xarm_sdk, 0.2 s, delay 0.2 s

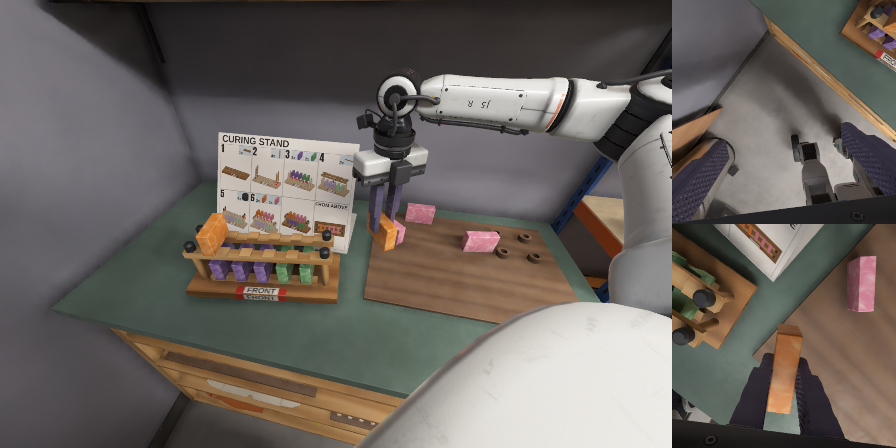R 425 -379 179, -1 0 -100, -24 -97 0, 24. L 480 215 405, 0 0 -100, 0 -100 0, 128. Base. Head -36 40. Camera 139 -50 534, 62 -45 -64, -59 -81 0
right.set_servo_cartesian([425.4, -379.3, 178.9, 179.9, 0.4, -13.7])
right.set_gripper_position(161)
left.set_servo_cartesian([480.0, 215.5, 404.5, -180.0, -0.1, 0.0])
left.set_gripper_position(850)
base.move(0.0, 0.0, 0.0)
head.move(-35.9, 39.9)

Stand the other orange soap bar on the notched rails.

right.set_servo_cartesian([482.4, -299.1, 201.8, 180.0, 0.1, -21.3])
right.set_gripper_position(0)
left.set_servo_cartesian([480.2, 215.8, 404.3, -180.0, 0.0, 0.0])
base.move(-0.2, 0.1, 0.0)
